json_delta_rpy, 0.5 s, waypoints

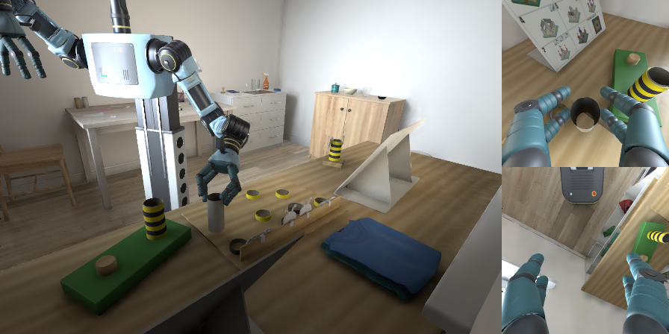R 473 29 426, 0 0 -100, 0 100 0, 112, tips 19 -66 131, 19 66 131, -19 66 131, -19 -66 131. L 418 552 143, 78 5 -62, 6 -100 0, 40, tips 19 28 131, 19 -28 131, -19 -29 131, -19 29 131. Base. Camera 959 823 478, -88 -28 -39, -32 95 3

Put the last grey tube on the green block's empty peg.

{"right": {"position": {"x": 1.0, "y": -0.2, "z": -0.4}, "rotation": {"roll": 0.1, "pitch": 0.0, "yaw": 0.0}}, "left": {"position": {"x": 112.3, "y": -82.5, "z": 26.0}, "rotation": {"roll": 0.0, "pitch": -0.1, "yaw": -0.1}, "grip": 0.37, "thumb": {"thumb_x": 0.0, "thumb_y": 0.9, "thumb_z": 0.0}, "index": {"index_x": 0.0, "index_y": 0.2, "index_z": 0.3}, "middle": {"middle_x": 0.0, "middle_y": 0.0, "middle_z": 1.0}, "ring": {"ring_x": 0.0, "ring_y": -0.7, "ring_z": -0.1}}}
